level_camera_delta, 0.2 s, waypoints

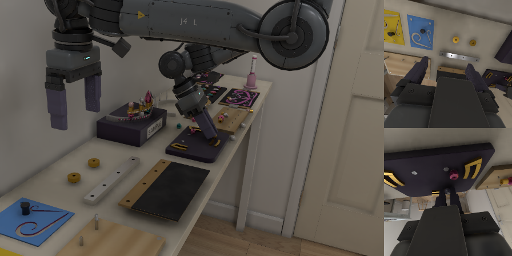R 81 391 922, 55 82 -12, 22 0 98, 14. L -197 256 648, 0 100 0, 33 0 94, 94. Base. Camera 1247, 3 38 92, 100 -8 0

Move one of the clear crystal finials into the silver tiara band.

R499481501501501500486 L500500500
